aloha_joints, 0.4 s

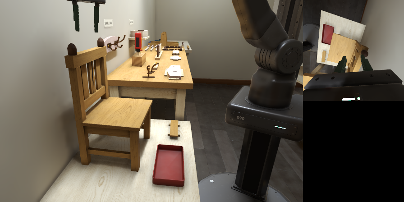R joints 45 47 37 2 92 87, 489 -506 506, 7 -2 -100, 74 -66 6, 44. Torso joints 457. Base. Camera 942 35 531, -78 -51 -37, -55 83 1
[0.779, 0.822, 0.653, 0.033, 1.603, 1.522, 0.40, 0.457, 0.000, 0.000, 0.000]

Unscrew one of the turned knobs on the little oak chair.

[0.767, 0.936, 0.433, 0.004, 1.768, 1.506, 0.40, 0.457, 0.000, 0.000, 0.000]
